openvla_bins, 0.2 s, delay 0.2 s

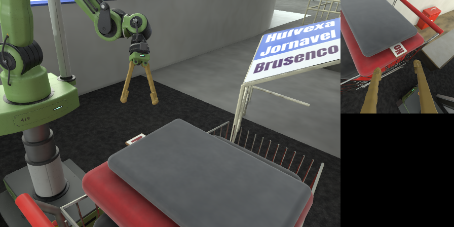R -102 -44 859, 2 99 -12, -88 -4 -48, 96. Camera 1394, 5 -86 -51

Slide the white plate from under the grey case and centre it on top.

123 144 109 138 113 101 255
